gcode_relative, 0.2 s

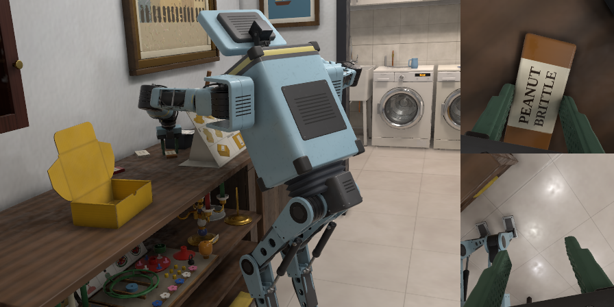R 333 -365 990, -7 -3 -100, 0 -100 3, 59. L 634 120 820, 14 -7 -99, -45 -89 0, 49. Base. Camera -1192 1302 1344, 74 -63 -25, -66 -75 -5

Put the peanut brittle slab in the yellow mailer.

T2 G91 G1 X-1.7 Y1.1 Z3.5 A0.0 B0.0 C0.0 S44.1
